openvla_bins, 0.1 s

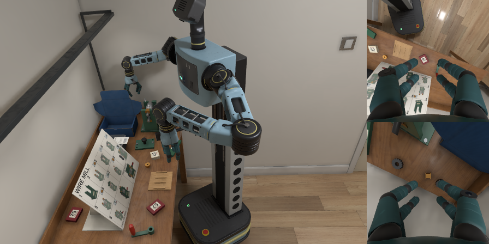R -339 -202 1862, 9 80 59, -89 33 -32, 37, tips 19 -26 131, 19 26 131, -19 26 131, -19 -26 131. L -49 131 1105, 9 80 59, 30 54 -78, 37, tips 19 27 131, 19 -26 131, -19 -26 131, -19 26 131. Base. Camera 1897, -8 -80 -59

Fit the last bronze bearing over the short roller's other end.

130 144 139 128 128 128 84 128 128 128 128 128 128 128 128 128 128 128 128 128 128 128 128 128 128 85 128 128 128 128 128 128 128 128 128 128 128 128 128 128 128
